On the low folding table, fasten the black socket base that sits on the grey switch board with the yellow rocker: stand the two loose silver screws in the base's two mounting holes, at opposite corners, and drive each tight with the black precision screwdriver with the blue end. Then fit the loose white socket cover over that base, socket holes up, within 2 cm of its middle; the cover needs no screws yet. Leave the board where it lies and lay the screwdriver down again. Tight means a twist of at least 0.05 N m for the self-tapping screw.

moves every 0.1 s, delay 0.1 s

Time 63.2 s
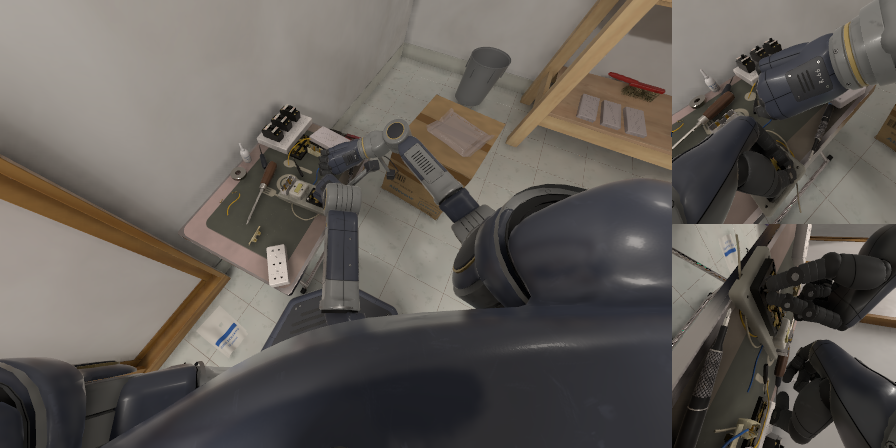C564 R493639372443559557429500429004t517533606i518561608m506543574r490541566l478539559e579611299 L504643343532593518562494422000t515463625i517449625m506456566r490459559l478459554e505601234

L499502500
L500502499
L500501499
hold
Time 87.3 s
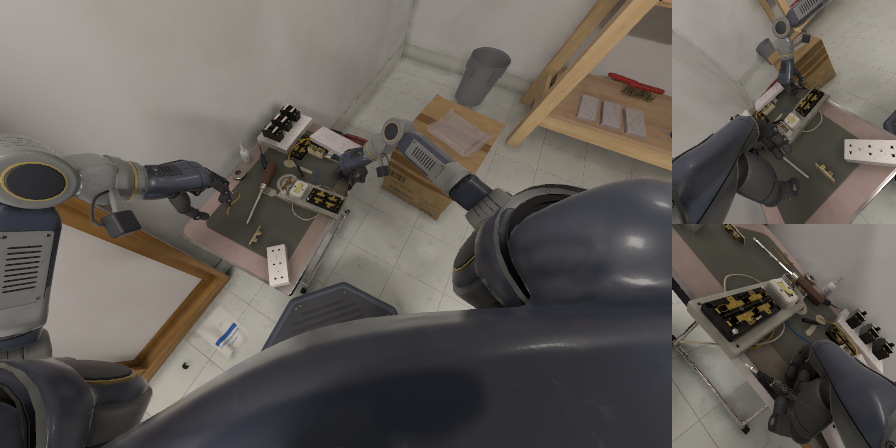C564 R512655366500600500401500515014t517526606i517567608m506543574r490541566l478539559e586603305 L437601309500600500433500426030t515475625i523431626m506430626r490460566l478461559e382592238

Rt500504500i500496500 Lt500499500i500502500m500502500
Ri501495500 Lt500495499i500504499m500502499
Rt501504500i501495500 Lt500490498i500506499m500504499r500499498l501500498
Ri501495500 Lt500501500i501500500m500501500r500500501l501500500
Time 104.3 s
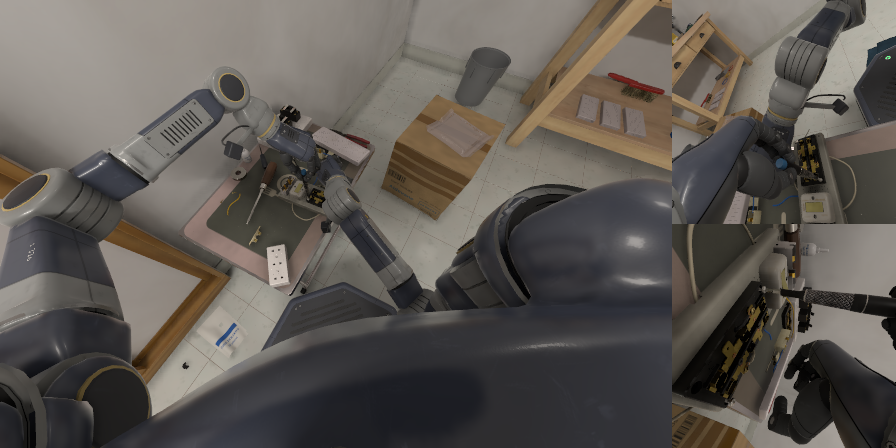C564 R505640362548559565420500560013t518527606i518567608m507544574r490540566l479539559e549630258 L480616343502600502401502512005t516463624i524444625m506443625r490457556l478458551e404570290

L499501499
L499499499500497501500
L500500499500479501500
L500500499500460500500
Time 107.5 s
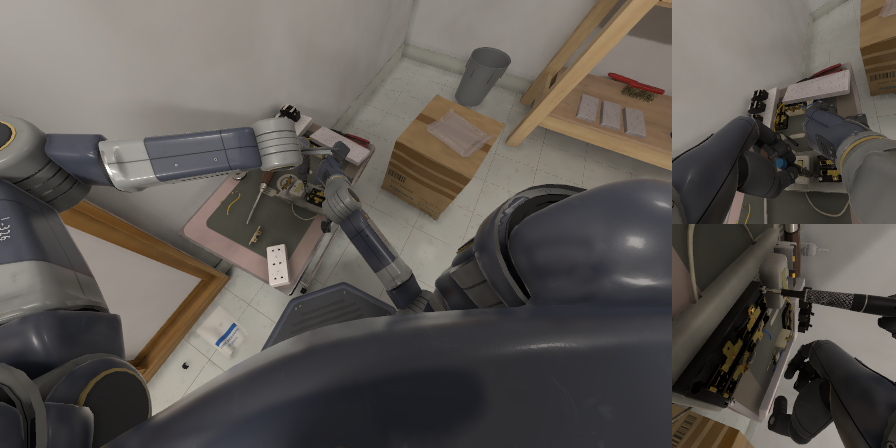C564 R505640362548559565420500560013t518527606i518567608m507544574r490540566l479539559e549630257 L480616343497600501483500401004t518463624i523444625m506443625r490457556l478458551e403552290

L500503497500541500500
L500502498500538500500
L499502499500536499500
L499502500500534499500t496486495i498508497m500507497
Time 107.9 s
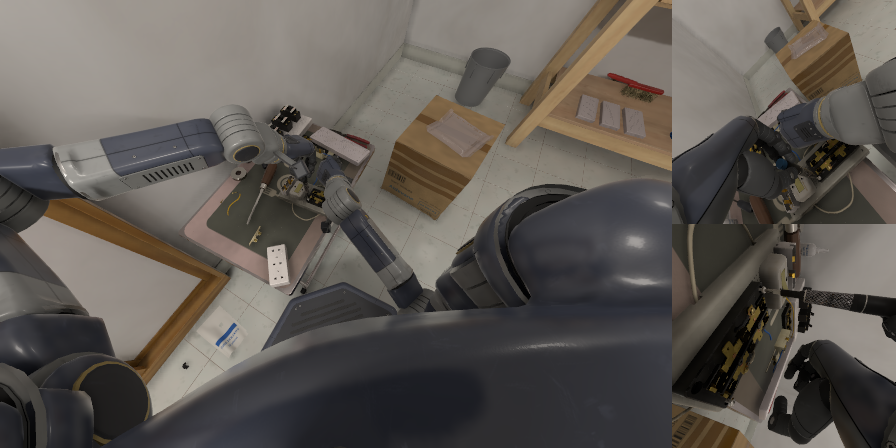C564 R505640362548559565420500560013t518527606i518567608m507544574r490540566l479539559e549630258 L480616343498600502432500427004t518463624i524444625m506443625r490457556l478458551e395553284

L499502499500534499500
L500502499500537499500e504535501
L500502499500539500500e513545505
L499502498500542500500e523539512
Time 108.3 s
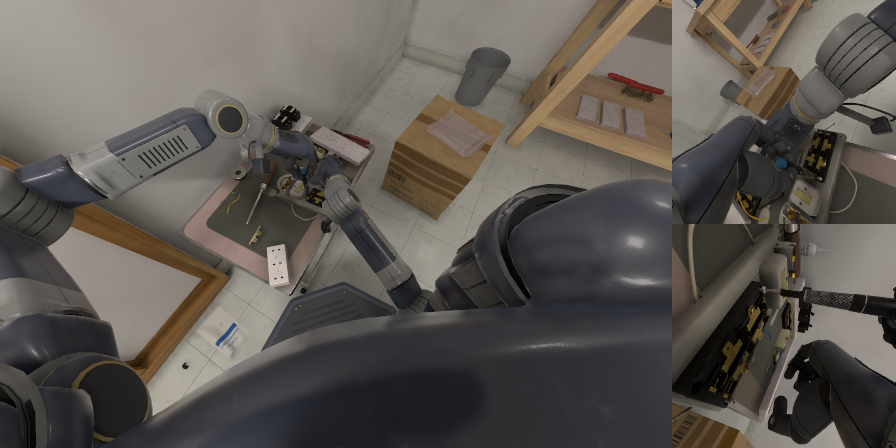C564 R505640362548559565420500560013t518527606i518567608m507544574r490540566l479539559e548630257 L480616343500600503404501472005t517463624i523444625m506443625r490457556l478458551e397567285

L499502498499548500500
L500502499499545500500
L500502499500526499500
L500502499500508500500t496486495
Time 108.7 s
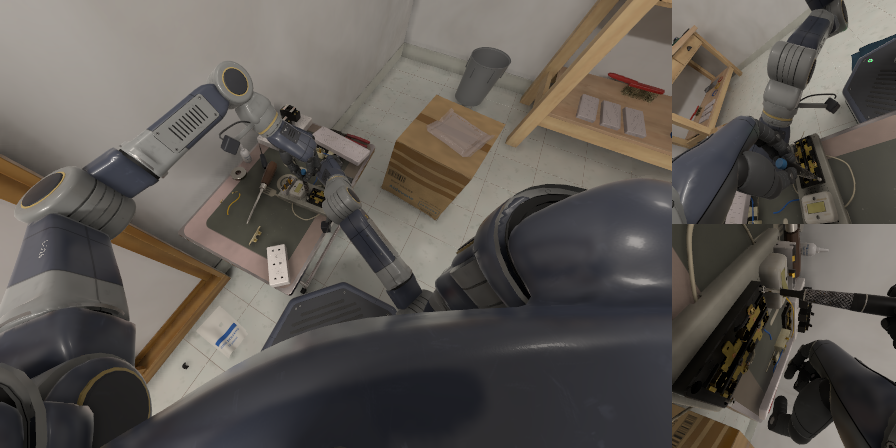C564 R505640362548559565420500560013t518527606i518567608m507544574r490540566l479539559e548630257 L479616343502600502404502528004t517463624i523444625m506443625r490457556l478458551e408571292

hold
hold
hold
hold
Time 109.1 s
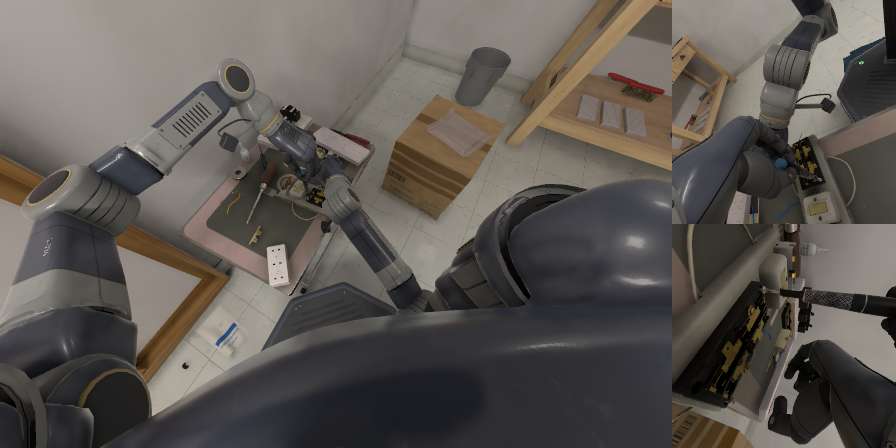C564 R505640362548559565420500560013t518527606i518567608m507544574r490540566l479539559e548630257 L479616343502600502404501529005t516463624i523444625m506442625r490457556l478458551e409571292

L499500499t496487495
L499499499500497500500
L500499499500478500500e482503487
L501499499500458501500
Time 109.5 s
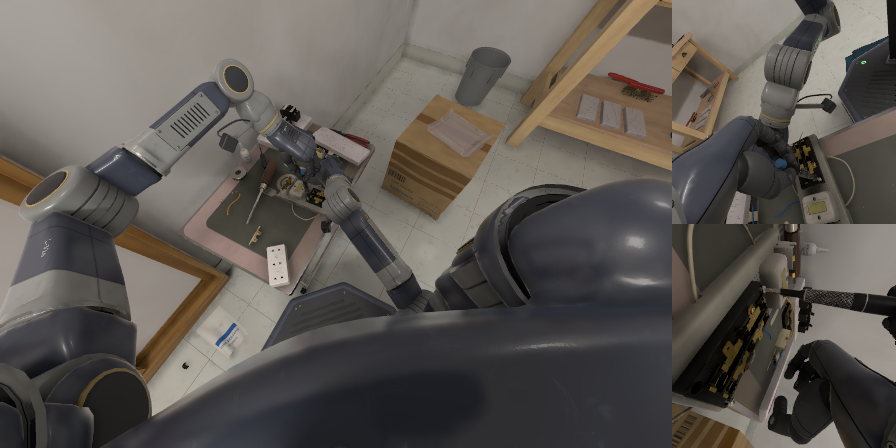C564 R505640362548559565420500560013t518527606i518567608m507544574r490540566l479539559e548630257 L479616342501600502401501515005t514463624i523445625m506442625r490457556l478458551e405572290

L501499499500453500500e470497477
L501499499501456499500i499506498m500509496
L501500500501458500500
L502500500500460500500
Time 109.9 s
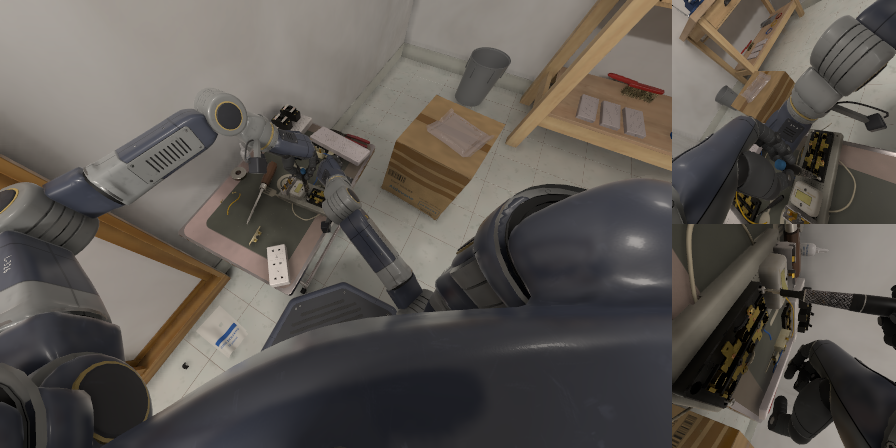C564 R505640362548559565420500560013t518527606i518567608m507544574r490540566l479539559e549630257 L480616343499600503414501450005t512463624i523446625m506441625r490457556l478458551e396568282

L502500499500461500500t502486495i499504498m500510496
L501500499500460500500
L501500500500459500500t504485496
L501499501500458500500
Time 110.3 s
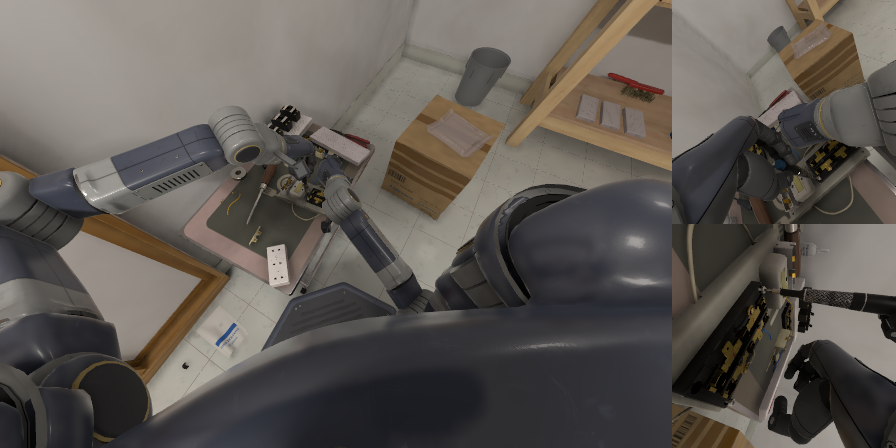C564 R505640362548559565420500560013t518527606i518567608m507544574r490540566l479539559e549630257 L480616343498600502457501410005t511464624i523447624m506441625r490457556l478458551e398565285

L501500501500453500500
L501500501500448500500t505485495e540505527
L500500501500445501500
L500500501500445501500e553505525
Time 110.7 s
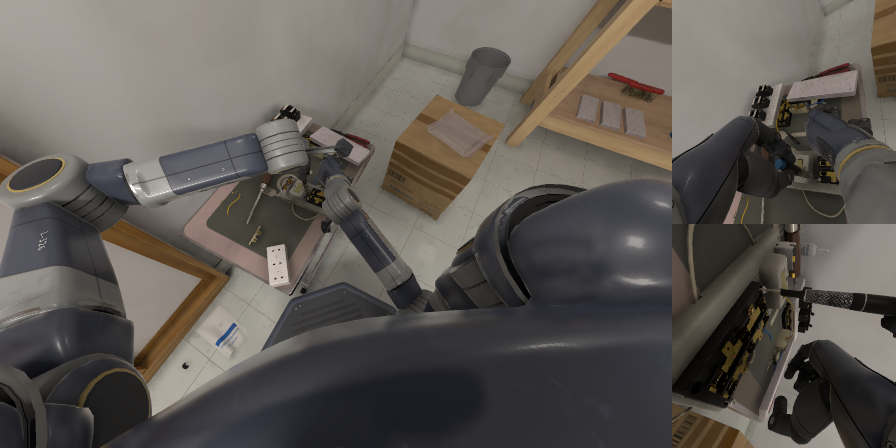C564 R505640362548559565420500560013t518527606i518567608m507544574r490540566l479539559e548630257 L480616344498600501531501405005t513463624i523445625m506441626r490457556l478458551e413567296

L500500499499445501500e552497521
L499500499499449501500e546484517
L500500499499468501500e529484510
Lt503488496i499505499
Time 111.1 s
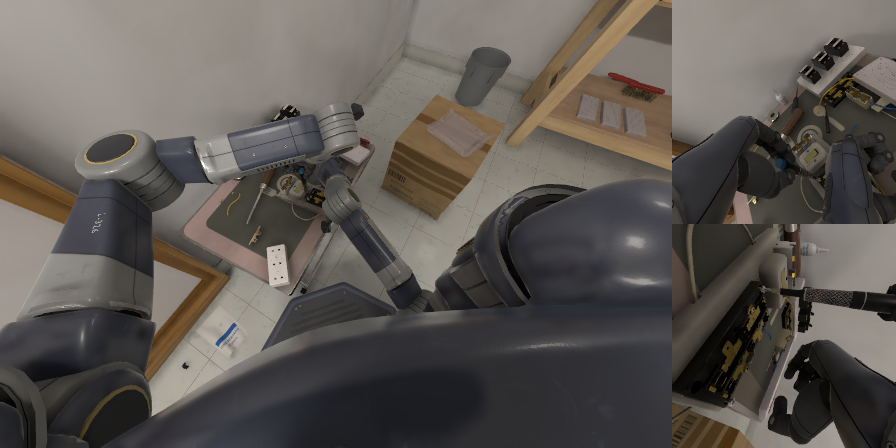C564 R505640362548559565420500560013t518527606i518567608m507544574r490540566l479539559e548630257 L480616344498600499584501446005t514463624i524445625m506441626r490457556l478458551e431563302

L499499498500498500500t503490496i499504499m500509496
Lt503491497
L500500499t502490497m500508497
hold
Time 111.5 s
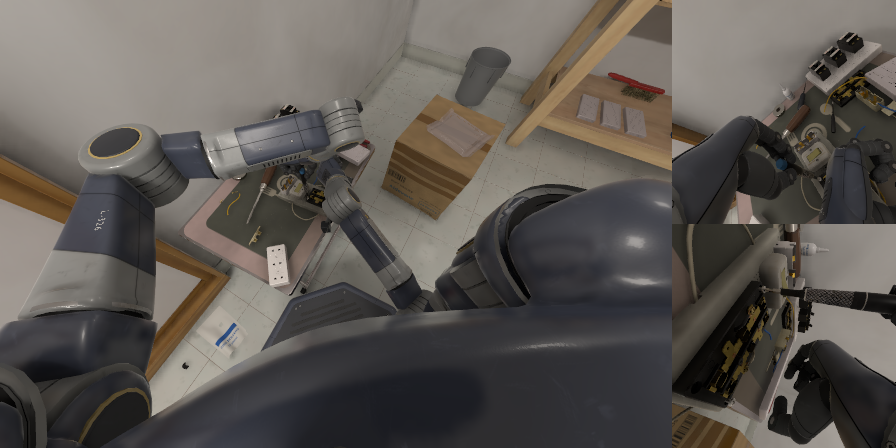C564 R505640362548559565420500560013t518527606i518567608m507544574r490540566l479539559e548630257 L480616343498600499585501447006t516464624i524445625m507442625r490457556l478458551e431563303

L500501500
L500502500500504500500e497492500
L500503499500523500500t501488496e482484497
L500503498499543500500t501487495i498505498m499508496
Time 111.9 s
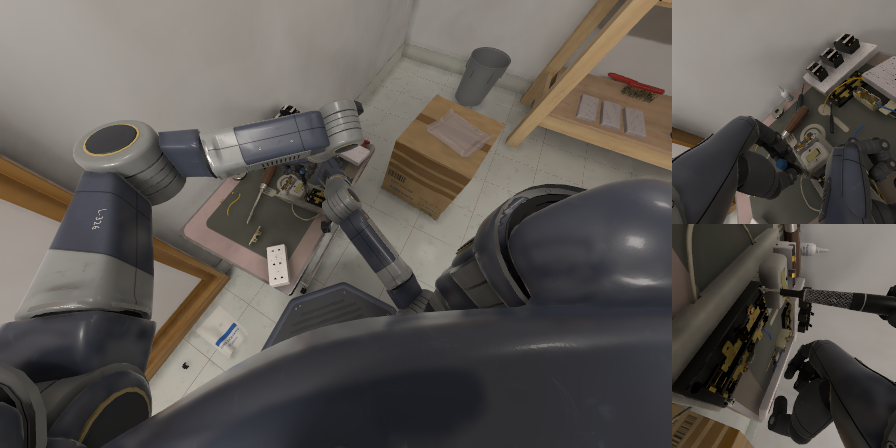C564 R505640362548559565420500560013t518527606i518567608m507544574r490540566l479539559e548630257 L480616344497600500576502435005t516464624i524445625m507442625r490457556l478458551e428559302

L500503497499553500500t500485495i498506498
L501503497499555499500t499485495i498507497m499508496
L500502497499555499500e451497474
L500502497500554500500
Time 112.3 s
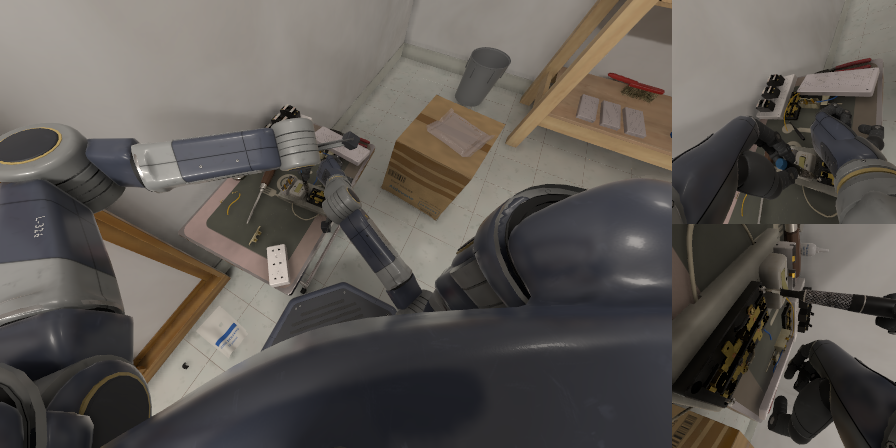C564 R505640362548559565420500560013t518527606i518567608m507544574r490540566l479539559e548630257 L480616344497600500506500400005t517463624i523444625m506443625r490457556l478458551e408557294

L500502497500548500500e464498475
L499503497500542499500
L499503498500539499500
L499502498500538499500t497486495
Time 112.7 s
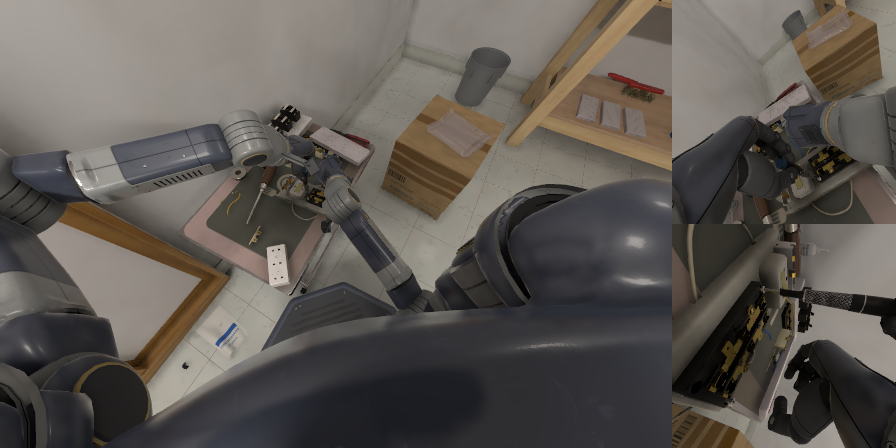C564 R505640362548559565420500560013t518527606i518567608m507544574r490540566l479539559e548630257 L480616343498600502443500418005t517463624i523444625m506443625r490457556l478458551e396556285

L499502499500536499500
L499502499500535499500e498516497
L499502499500537500500
L500502499500539500500e514538506
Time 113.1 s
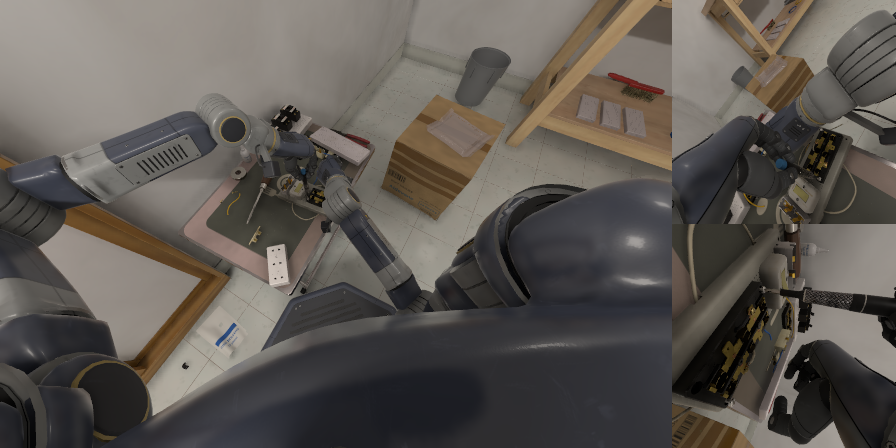C564 R505639362548559565420500560013t518527606i518567608m507544574r490540566l479539559e548630257 L479616343499600503409501459005t517463624i523444625m506443625r490457556l478458551e395562284

L500502499499542500500
L499502499499548500500t496486495
L499502498500545500500
L500502498500525499500
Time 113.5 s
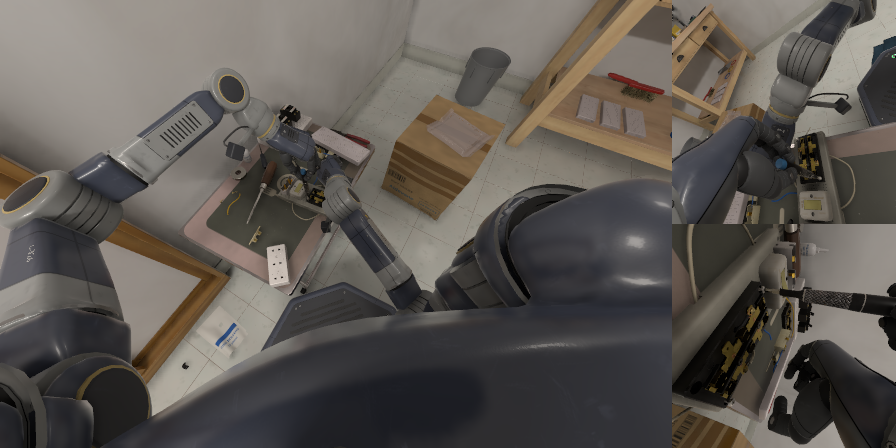C564 R505640362548559565420500560013t518527606i518567608m507544574r490540566l479539559e548630257 L479616343502600502403501523005t517463624i523444625m506443625r490457556l478458551e407571291

L500502499499508500500
hold
hold
L500500499
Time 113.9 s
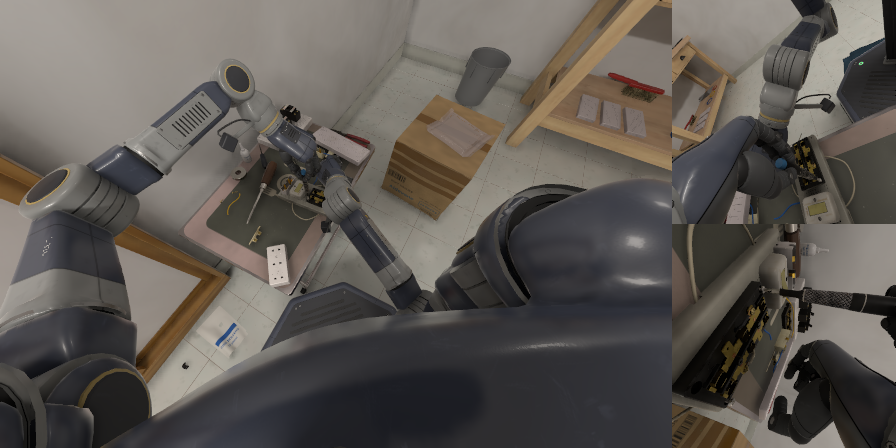C564 R505640362548559565420500560013t518527606i518567608m507544574r490540566l479539559e548630257 L479616342502600501404502529005t516463624i523444625m506443625r490457556l478458551e409571292

L500499499500496501500
L500499500501477501500t495486495i499507498e482500488
L501499500501458500500t495491497i499505499m501506498
L501499499500453499500t497490496m500507497e470494478
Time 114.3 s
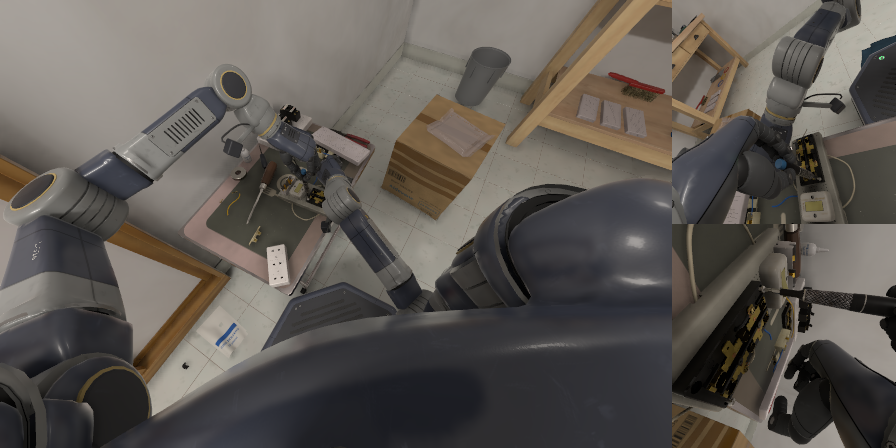C564 R505640362548559565420500560013t518527606i518567608m507544574r490540566l479539559e548630257 L479616343500600502400500496005t513464624i523446625m506441625r490457556l478458551e402571287

L502500499500456499500t500487496m500508497
L501500499501459500500t502484494i499504498m499510495
L501500499500461500500t503484495m500510496
L501500500500462500500t505484495e500490502
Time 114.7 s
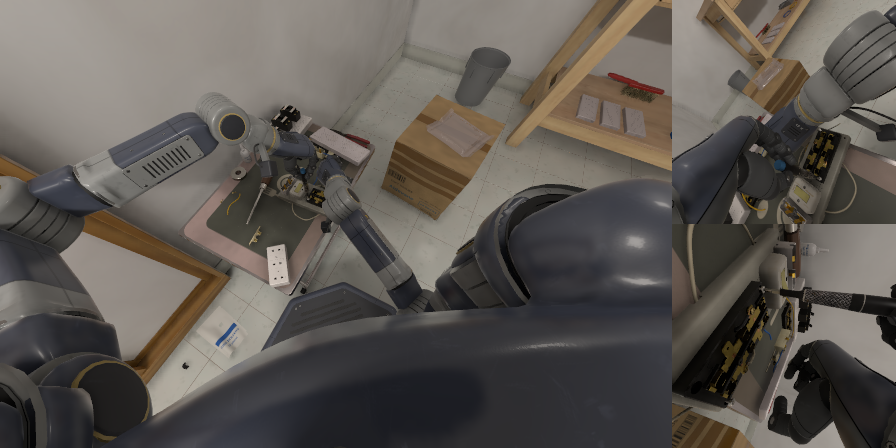C564 R505640362548559565420500560013t518527606i518567608m507544574r490540566l479539559e549630257 L480616343499600502422501438005t510464624i523447624m506441625r490457556l478458551e395564283

L502500500500462500500
L502500500500460500500
L501500501500458500500
L501500501500453500500t506484495m499511495e530502523
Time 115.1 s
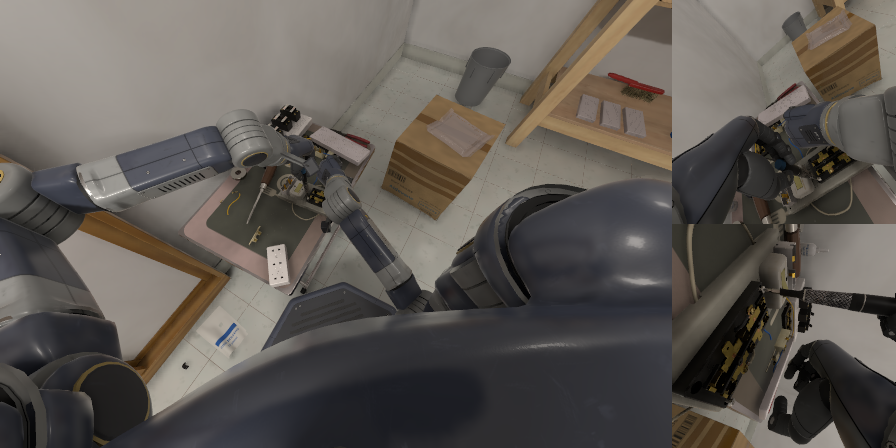C564 R505640362548559565420500560013t518527606i518567608m507544574r490540566l479539559e548630257 L480616343498600501470501405005t511464624i523446625m507441626r490457556l478458551e400563287

L500500501500448500500
L500500501500446501500e548503528
L500500501500445501500
L500500500500445501500e551505520
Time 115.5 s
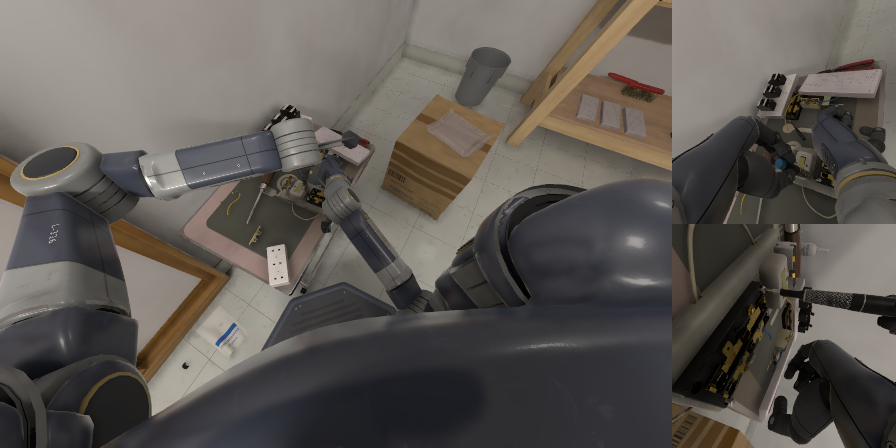C564 R505640362548559565420500560013t518527606i518567608m507544574r490540566l479539559e548630257 L480616344498600500548501412005t514463624i523445625m507441625r490457556l478458551e418565298

L499500499499448501500e546491516
L500499499499466501500e531487510
L500499499499487501500
Lt502487496m499509496
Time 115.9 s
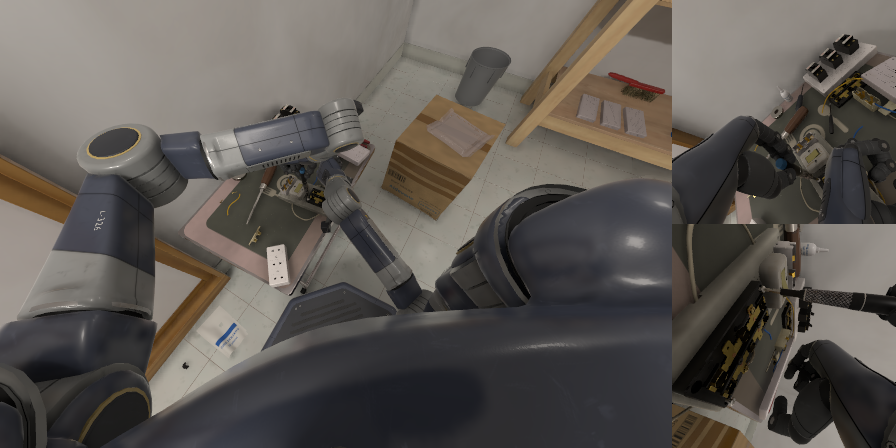C564 R505640362548559565420500560013t518527606i518567608m507544574r490540566l479539559e548630257 L480616344497600499585501447005t515463624i523445625m507441625r490457556l478458551e431562303

Lt502490497i499504499m499508497
L500500499500500500500
hold
Lt501489496
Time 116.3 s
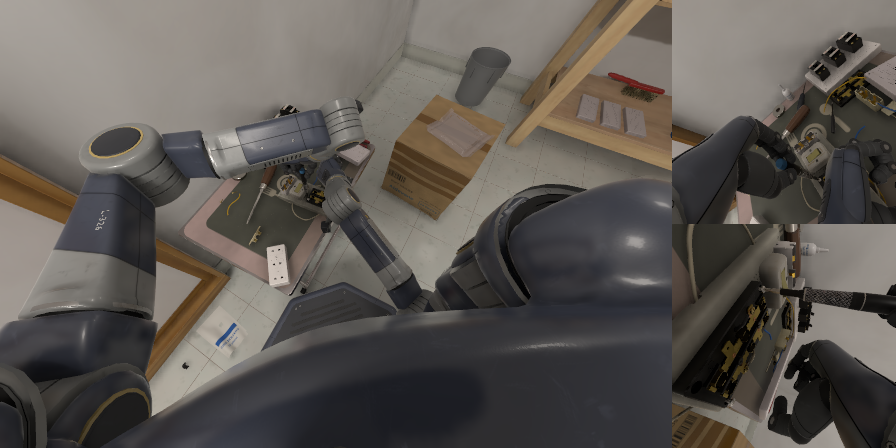C564 R505640362548559565420500560013t518527606i518567608m507544574r490540566l479539559e548630257 L480616344497600498585501447005t516464624i524444625m506442625r490457556l478458551e431562303

L500502499e499497500
L501503499500510500500e491488499
L501502499500532499500t501488496i499505498m500508496e473484494
L500502498499548499500t501486495i499506498m500508496
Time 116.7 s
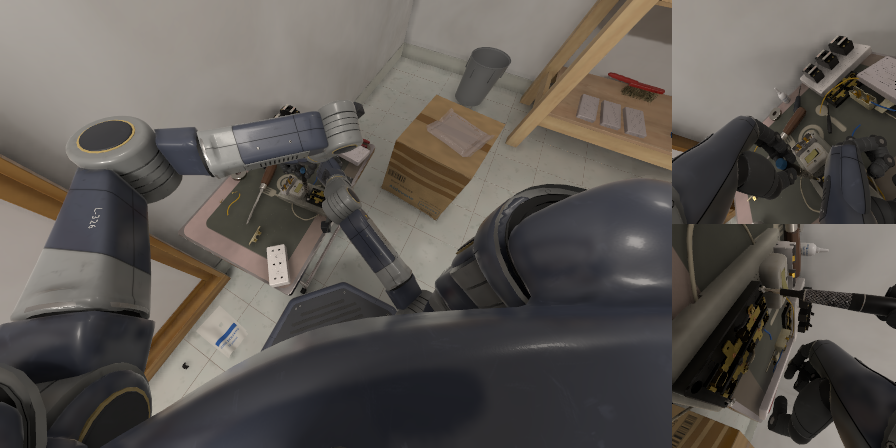C564 R505640362548559565420500560013t518527606i518567608m507544574r490540566l479539559e548630257 L480616344497600499571501430005t516463624i524444625m506442625r490457556l478458551e426558302

L500503497499554500500t500485494i498507497m500509496
L500502497500555500500m500508496
L500502496500555499500e452498473
L500502496500552499500t498485495e459497473
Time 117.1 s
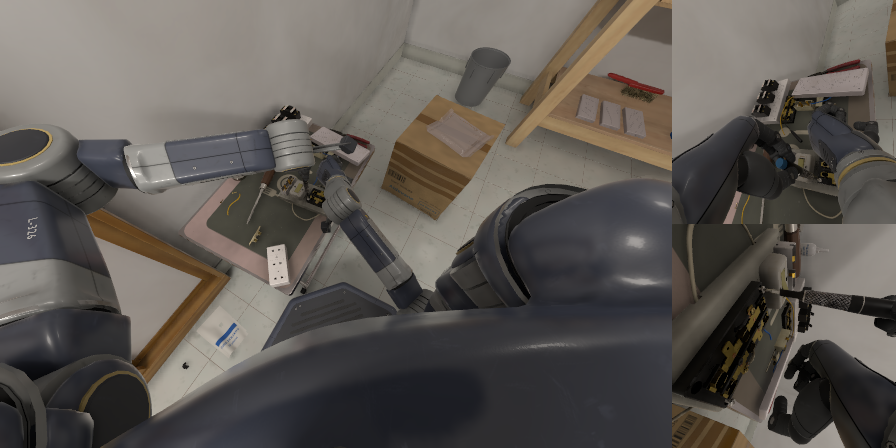C564 R505640362548559565420500560013t518527606i518567608m507544574r490540566l479539559e548630257 L480617344497600501498501400005t518463624i523444625m506443625r490457556l478458551e406556293

L500502496500546500500e469498477
L499502497500541500500e477500482
L499502498500538499500
L498502499499536499500t497485495
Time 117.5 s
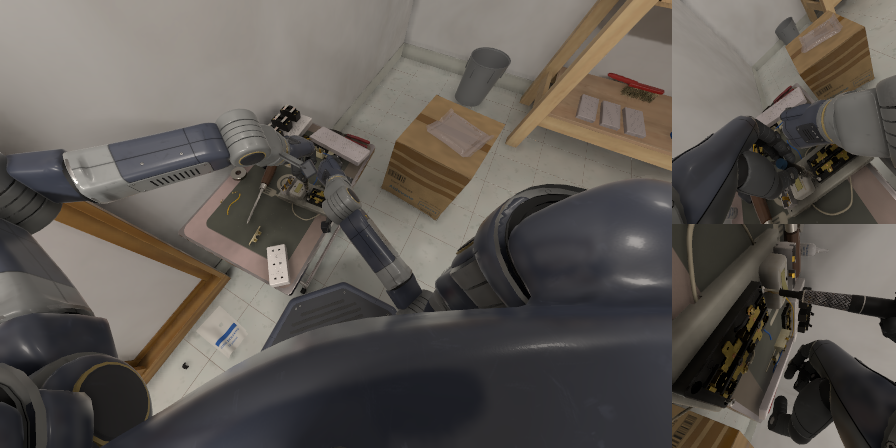C564 R505640362548559565420500560013t518527606i518567608m507544574r490540566l479539559e548630257 L480616343498600502439501421005t518463624i523444625m506443625r490457556l478458551e396555285

L498502500500536499500
L499502499500537499500
L500502499500538500500e509531504
L500502499500539500500t496485494i499507498m500507497e517536508
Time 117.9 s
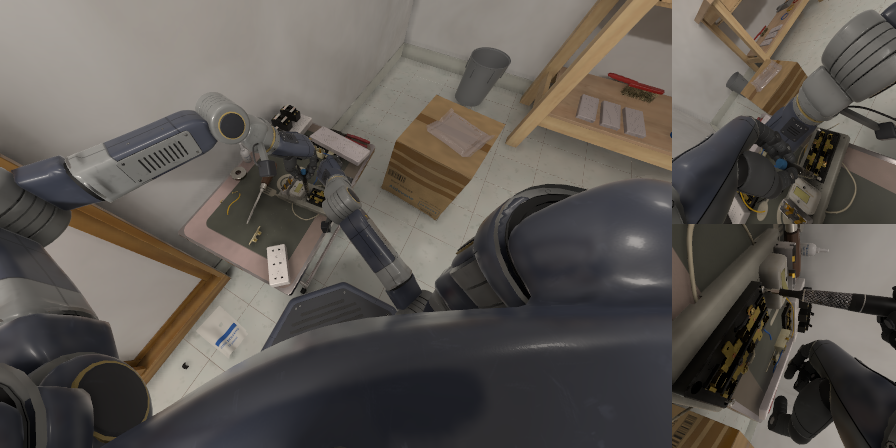C564 R505640362548559565420500560013t518527606i518567608m507544574r490540566l479539559e548630257 L480617343500600503407501464005t518463624i523444625m506443625r490457556l478458551e396565284

L499502499499544500500
L498502498499550500500
L499502498500538499500
L500502499500517499500
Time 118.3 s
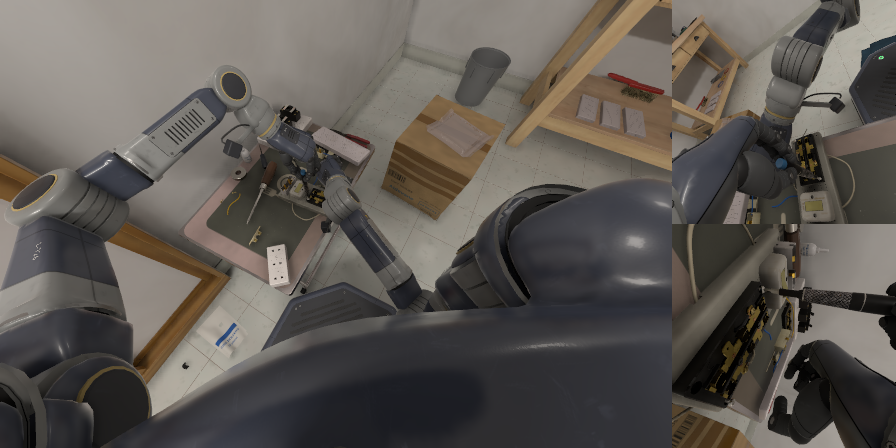C564 R505640362548559565420500560013t518527606i518567608m507544574r490540566l479539559e548630257 L479617342502600502403501526005t517463624i524444626m506442625r490457556l478458551e408571291

L500502499
hold
L500502499500500501500
L500501499
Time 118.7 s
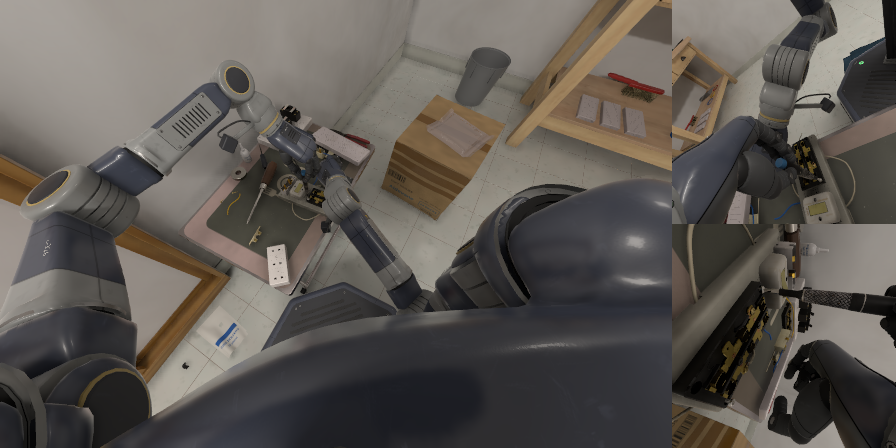C564 R505640362548559565420500560013t518527606i518567608m507544574r490540566l479539559e548630257 L479617342502600502404502529005t516463624i524444626m506442625r490457556l478458551e409571292

L500499500t496486495
L500499500500484501500e487498492
L500499500500462501500
L500499499500453500500m499510496e468495477
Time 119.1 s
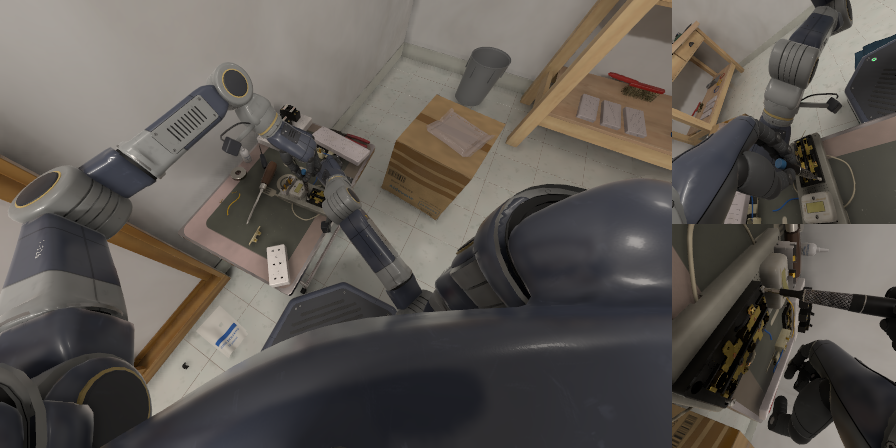C564 R505640362548559565420500560013t518527606i518567608m507544574r490540566l479539559e548630257 L479616343500600502400500502005t513463624i524446625m507441625r490457556l478458551e403571288

L501499499501455499500
L501499499501458500500t502485495i499504499
L501499499500460500500
L501500500500462499500e497489499
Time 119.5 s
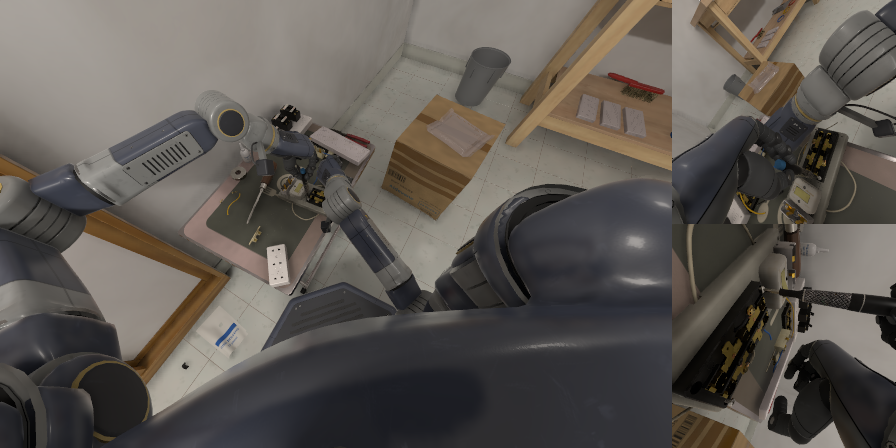C564 R505639362548559565420500560013t518527606i518567608m507544574r490540566l479539559e548630257 L479616343499600502423500436005t513463624i524446625m506441626r490457556l478458551e395564283

L501500500500462500500
L501500500500460500500
L501500500500458500500
L500500501500455500500t503485495i499504498
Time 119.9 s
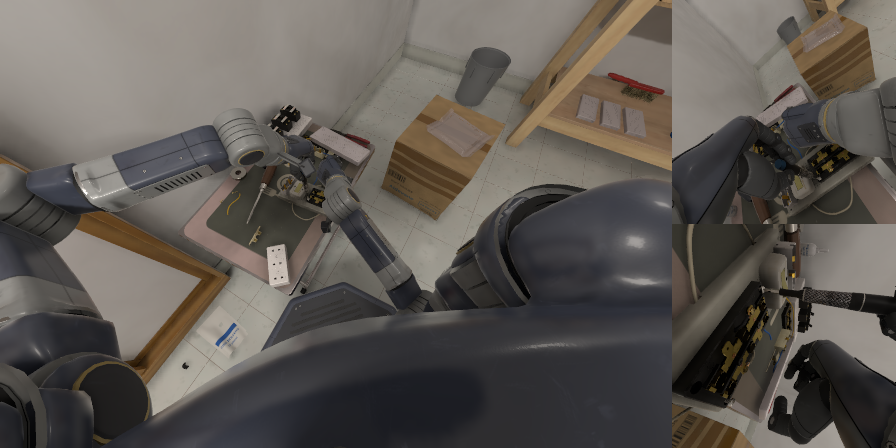C564 R505640362548559565420500560013t518527606i518567608m507544574r490540566l479539559e548630257 L480616343498600501466501406005t512463624i524446625m506441626r490457556l478458551e399563287

L500500501500450501500e538502527
L501500501500446501500
L500499501500445501500e550505526
L499500500500445501500
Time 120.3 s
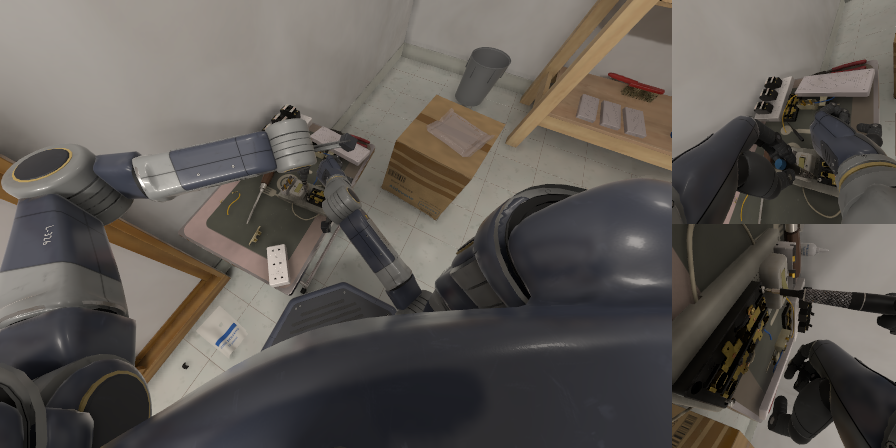C564 R505640362548559565420500560013t518527606i518567608m507544574r490540566l479539559e548630257 L479616344498600500543501410005t514463624i524446625m506441626r490457556l478458551e416565297

L499500499499446501500e549495518
Re499500500 L500500498499460501500t503485495i498505498m500510495e536486512
L500499498500482501500
hold
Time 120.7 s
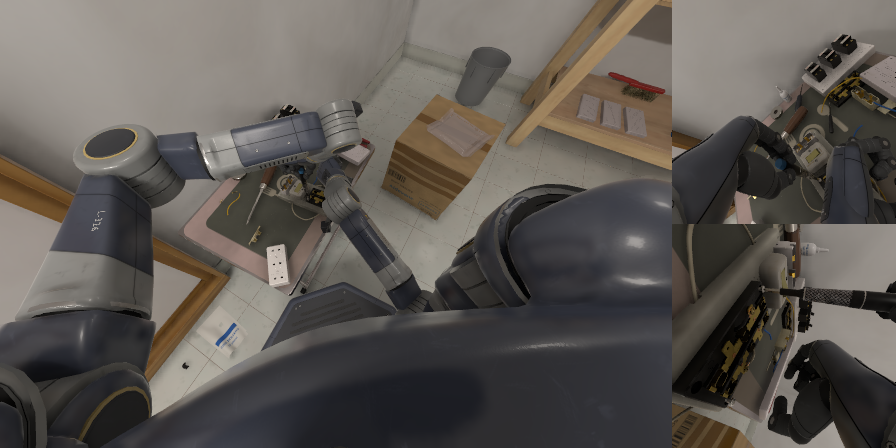C564 R505640362548559565420500560013t518527606i518567608m507544574r490540566l479539559e548630257 L479616343498600499584502446005t515463624i523445625m506442625r490457556l478458551e430562302

L500500499499499500500t502487495i499505498m500509496
Lt502490497i499504499m500507497
hold
L500500499e499496500
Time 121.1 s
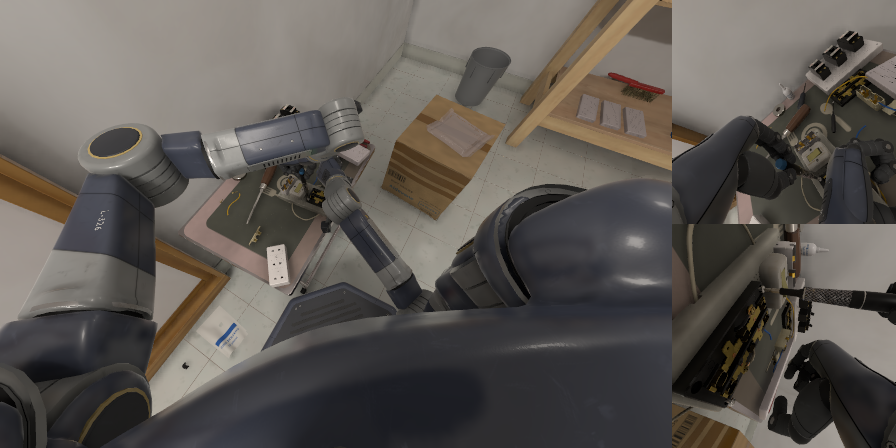C564 R505640362548559565420500560013t518527606i518567608m507544574r490540566l479539559e548630257 L479616343498600498585501447005t515464624i524445626m507442625r490457556l478458551e431563303

L500502499t501489496i499504498e498494500
L500502500500515500500e487486498
L500502499500537500500t501488496m499508497
L500502498500550500500t501487495i499505498
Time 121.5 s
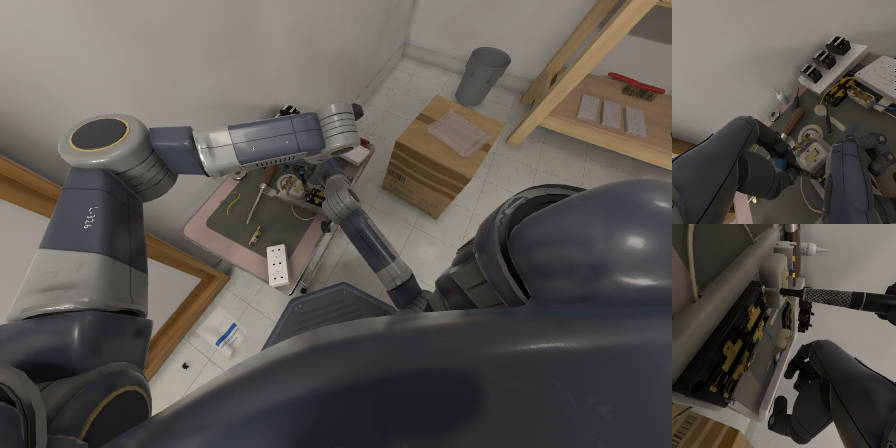C564 R505640362548559565420500560013t518527606i518567608m507544574r490540566l479539559e548630257 L479617344497600499568501427005t516463624i524445625m506442625r490457556l478458551e425558301

L501502497499554500500t501486495i498506498m499509496
L501502497499554499500t499485494i498507497e451497476
L500502497500554499500t498485495i498508497
L500502497500551499500e460498473
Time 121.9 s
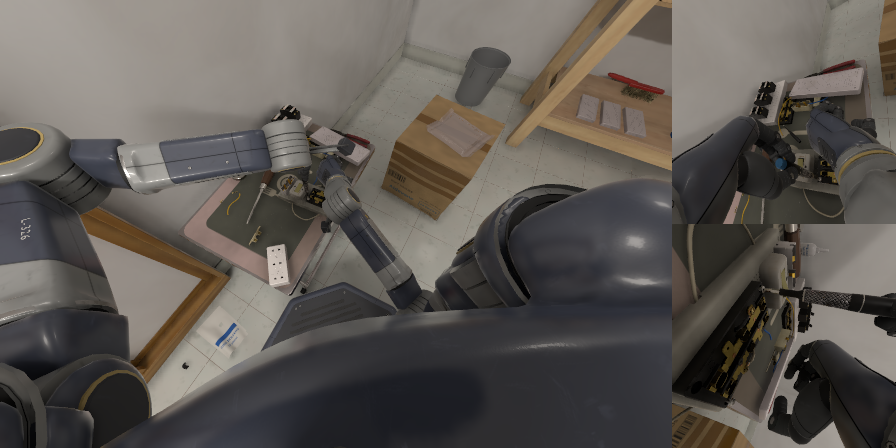C564 R505640362548559565420500560013t518527606i518567608m507544574r490540566l479539559e548630257 L480617343497600501494501400004t518463624i523444625m505443625r490457556l478458551e405556292

L500502497500545499500
L499502498500541500500
L499502499500538500500t497485495
L499502499500536499500
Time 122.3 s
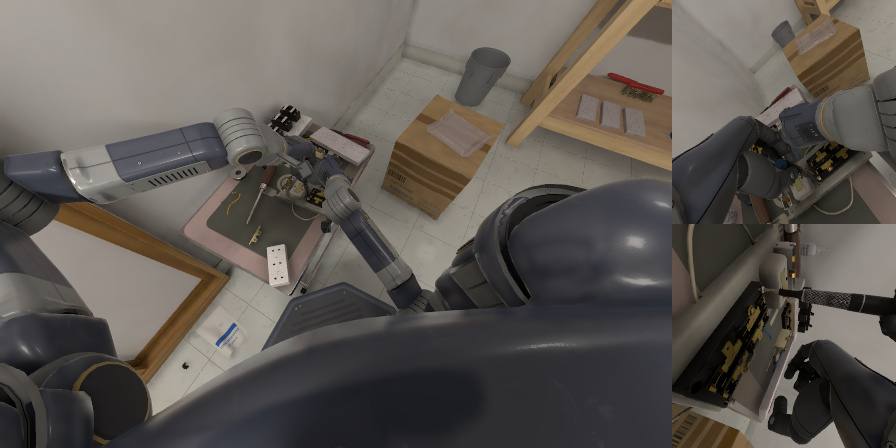C564 R505640362548559565420500560013t518527606i518567608m507544574r490540566l479539559e548630257 L480617343498600502436500423004t518463624i523444625m505443625r490457556l478458551e396556285

L499502499500535499500
L499501499500536499500t496485495
L500501499500538500500e511538504
L500501499500540500500e521543509
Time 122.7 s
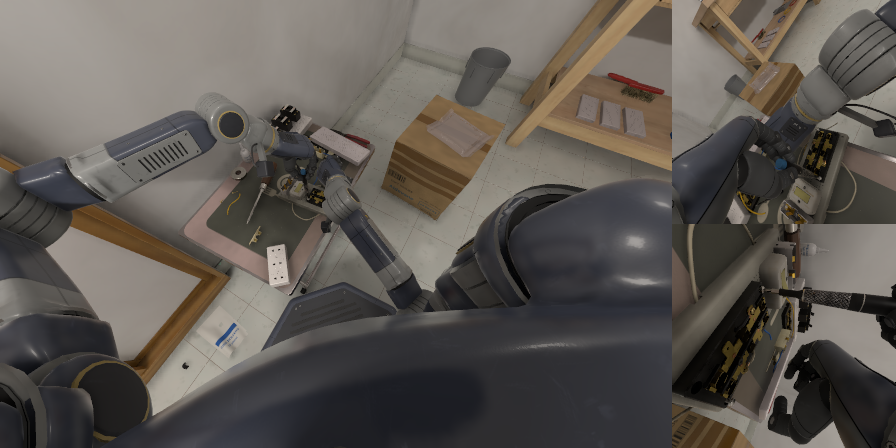C564 R505640362548559565420500560013t518527606i518567608m507544574r490540566l479539559e548630257 L480617343500600503406501467004t517463624i523444625m505443625r490457556l478458551e397566284

L499502499499545500500
L499502499499549500500t496486494
L500502498499534500500
L501501498499513500500
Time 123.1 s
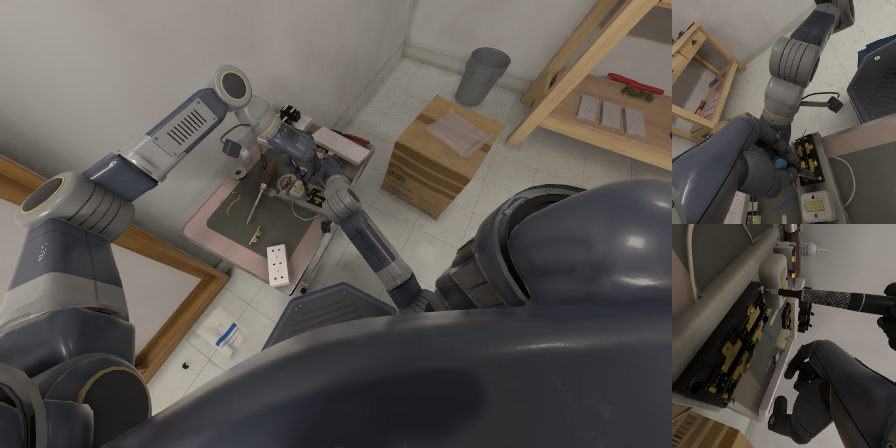C564 R505640362548559565420500560013t518527606i518567608m507544574r490540566l479539559e548630257 L479617342502600502404501527004t517463624i523444625m505443625r490457556l478458551e408573291

L500501499500503500500
hold
hold
L500500499t495485495i499506498
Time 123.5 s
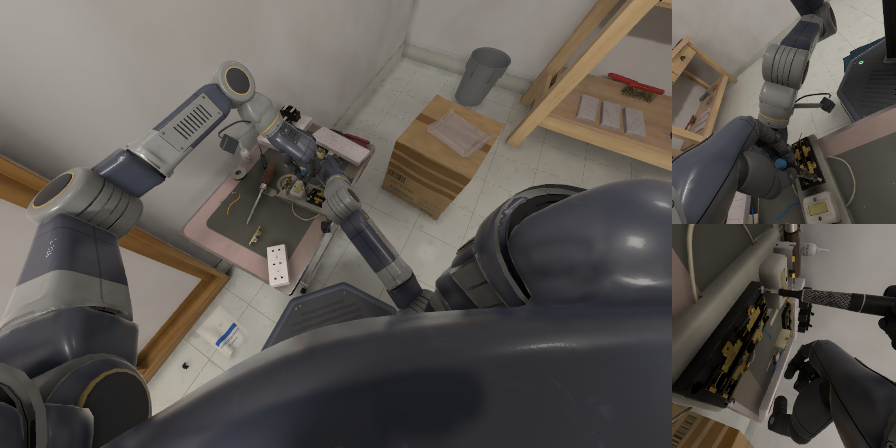C564 R505640362548559565420500560013t518527606i518567608m507544574r490540566l479539559e549630257 L479617343502600502404502529005t516463624i523445625m505443625r490457556l478458551e409573292

L499499499500496501500
L500499499500477501500
L501499499500458500500e470502478
L500499499500453500500
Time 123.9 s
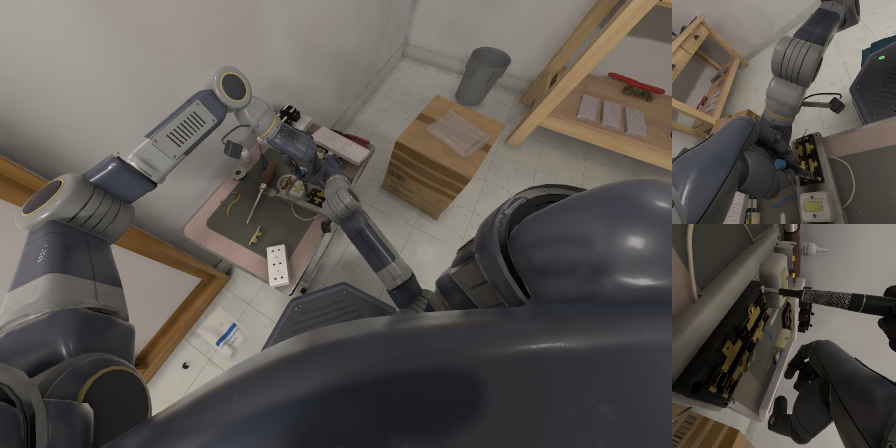C564 R505640362548559565420500560013t518527606i518567608m507544574r490540566l479539559e549630257 L479617342500600502400500496005t512463624i523446625m505441625r490457556l478458551e402573287

L501499500500456500500t501485495
L502499500500459499500
L501499499501460499500
L501499499500461500500t503485495i499503499
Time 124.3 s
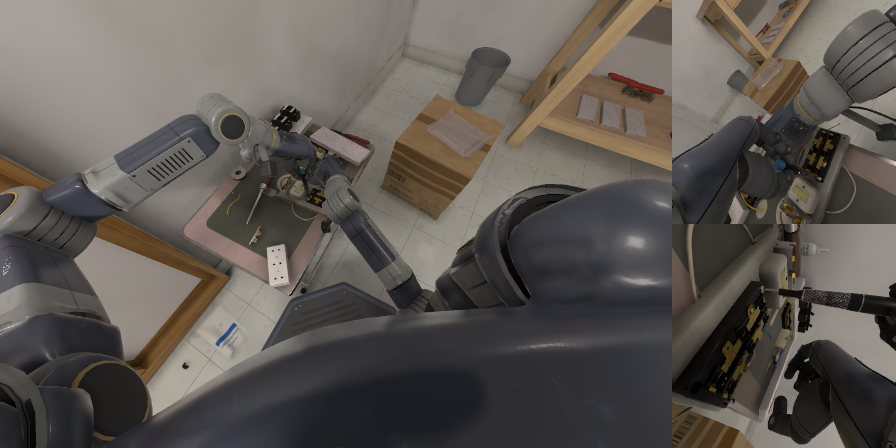C564 R505640362548559565420500560013t518527606i518567608m507544574r490540566l479539559e549630257 L480617343499600502422501437004t512463624i523447625m506441625r490457556l478458551e395570282

L501499500500460500500
L501500501500458500500
L501499501500456500500
L501500501500451501500
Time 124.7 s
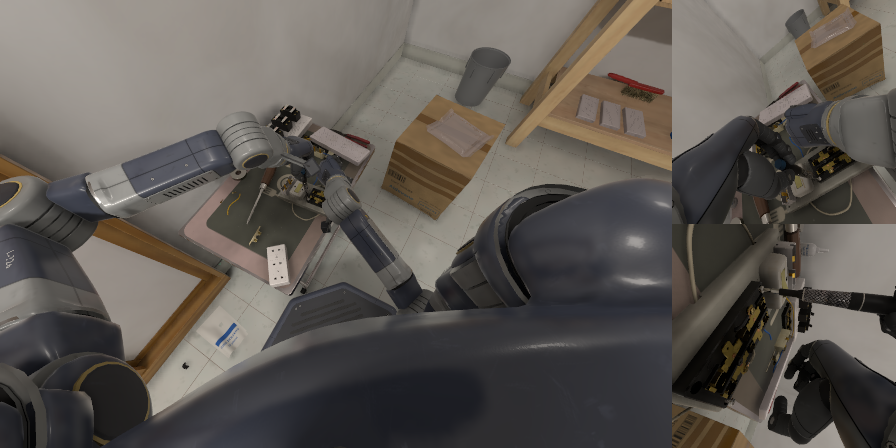C564 R505640362548559565420500560013t518527606i518567608m507544574r490540566l479539559e549630257 L480617343499600501474501404005t513463624i523446625m506441625r490457556l478458551e400569287

L501500501500447501500e541504528
L500499501500446501500
L499499500500445501500e552504524
L500500499499445501500t503485494i499505498e551495521
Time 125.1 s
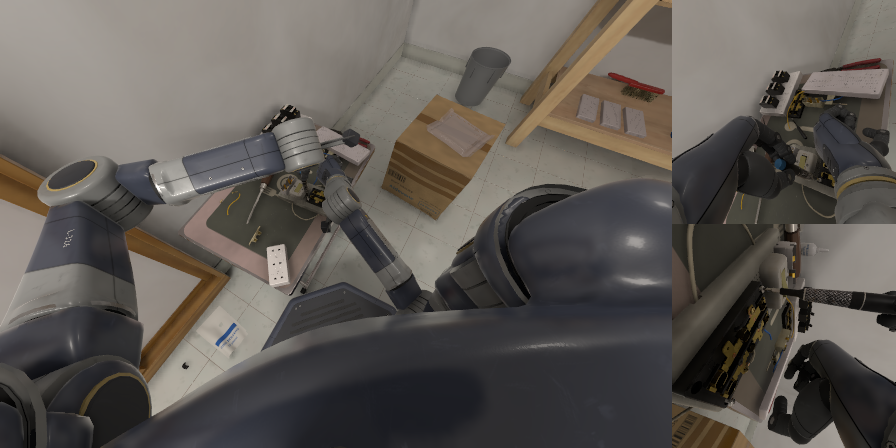C564 R505640362548559565420500560013t518527606i518567608m507544574r490540566l479539559e548630257 L480616344498600500552501414005t513463624i523446625m506441625r490457556l478458551e420571298

L500500499499451501500e543482517
L500499499500471501500
L500499499500490501500
hold
